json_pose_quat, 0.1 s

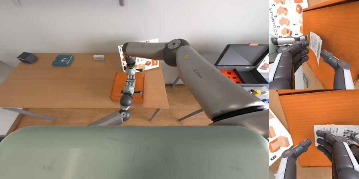R 619 30 974, 6 0 -100, -99 9 -6, 12, tips 0 -16 145, 23 14 147, 0 14 147, -23 15 146. L 521 37 983, 83 -7 -56, -56 5 -83, 27, tips 0 24 144, 23 -21 146, 0 -21 147, -23 -21 146. Base. Head 0 60. Camera 122 1 1622, 49 0 -87, 0 -100 0
{"right": {"position": [0.619, 0.030, 0.974], "rotation": [0.023, -0.675, 0.737, -0.019], "gripper": 0.012, "thumb": [0.000, -0.016, 0.145], "index": [0.023, 0.014, 0.147], "middle": [0.000, 0.014, 0.147], "ring": [-0.023, 0.015, 0.146]}, "left": {"position": [0.521, 0.037, 0.983], "rotation": [0.318, -0.596, 0.652, -0.344], "gripper": 0.027, "thumb": [0.000, 0.024, 0.144], "index": [0.023, -0.021, 0.146], "middle": [0.000, -0.021, 0.147], "ring": [-0.023, -0.021, 0.146]}, "base": [0.000, 0.000, 0.000], "head": [0.001, 1.051]}

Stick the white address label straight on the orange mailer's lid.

{"right": {"position": [0.618, 0.030, 0.970], "gripper": 0.013}, "left": {"gripper": 0.026, "thumb": [0.000, 0.023, 0.145]}}
